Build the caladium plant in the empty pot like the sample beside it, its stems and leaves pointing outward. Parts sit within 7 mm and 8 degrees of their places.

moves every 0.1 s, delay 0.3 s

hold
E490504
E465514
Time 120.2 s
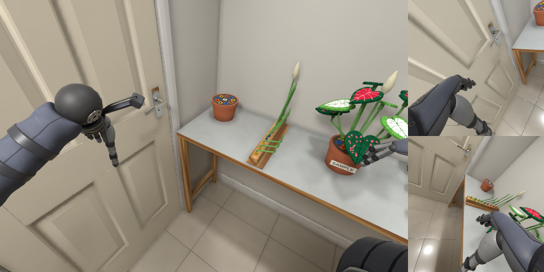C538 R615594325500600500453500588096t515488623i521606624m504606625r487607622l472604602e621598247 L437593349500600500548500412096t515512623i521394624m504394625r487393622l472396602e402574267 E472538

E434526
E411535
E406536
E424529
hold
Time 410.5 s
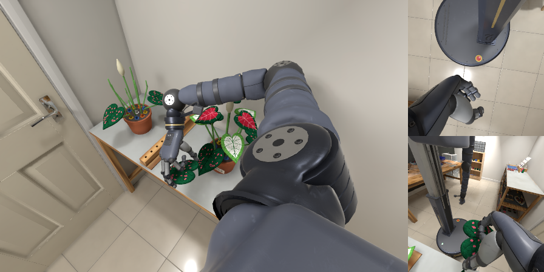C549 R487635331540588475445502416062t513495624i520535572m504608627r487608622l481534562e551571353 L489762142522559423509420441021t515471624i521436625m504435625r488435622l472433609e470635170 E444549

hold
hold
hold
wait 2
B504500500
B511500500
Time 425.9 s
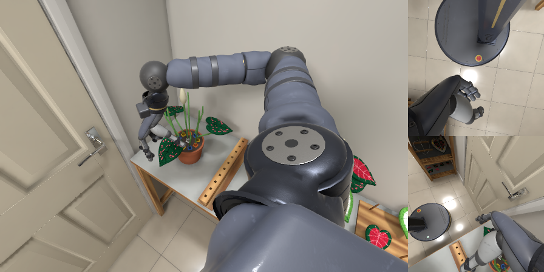C549 R472619335547586481412548497096t515488623i524606624m506606625r490540566l479539560e550563355 L489762142522559423509420441021t515471624i521436625m504435625r488435622l472433609e470635170 E444549

B435500501
B439500501
B443500501
B449500501
B455500501
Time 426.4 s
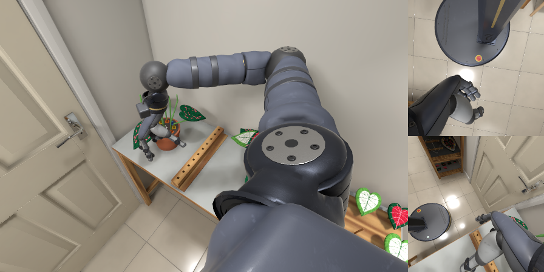C548 R472619335547586481412548497096t515488623i524606624m506606625r490540566l479539560e549563356 L489762142522559423509420441021t515471624i521436625m504435625r488435622l472433609e470635171 E444549

B462500501
B469500501
B477500500
B486500500
B494500500
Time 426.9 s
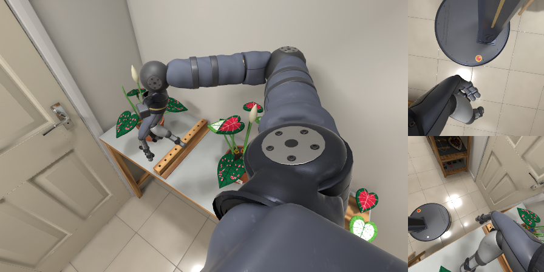C548 R472619335547586481412547497096t515488623i524606624m506606625r490540566l479539560e549563356 L489762142522560423509420441021t515471624i521436625m504435625r488435622l472433609e470635171 E444549

hold
hold
hold
hold
hold
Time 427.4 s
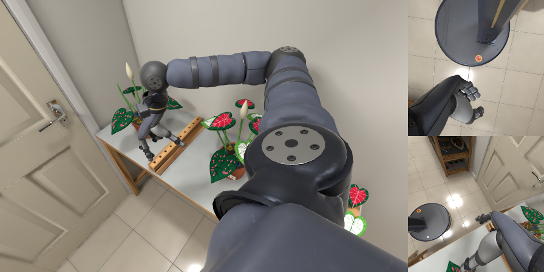C548 R472619335547586481412548497096t515488623i524606624m506606625r490540566l479539560e550563355 L489762142522559423509420441021t515471624i521436625m504435625r488435622l472433609e470635171 E444549

R500509498t500503501i500497501m500497500
R499521498501500501500
R500534494503501502500
R503542490504503503500
R507546485505503504500
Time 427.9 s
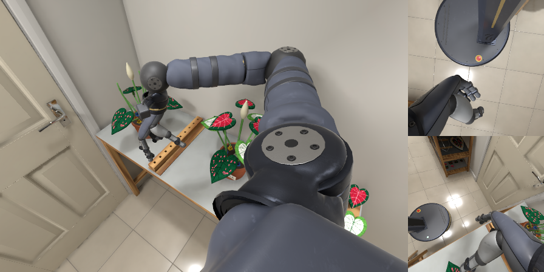C548 R472620335547586481412548497096t515488623i524605625m506606625r490540566l479539560e549563356 L489762142522559423509420441021t515471624i521436625m504435625r488435622l472433609e470635171 E444549

R511546483506503504500
R515546481507503504500
R519545480507503504500
R524543480507503504500
R528540480507504504500
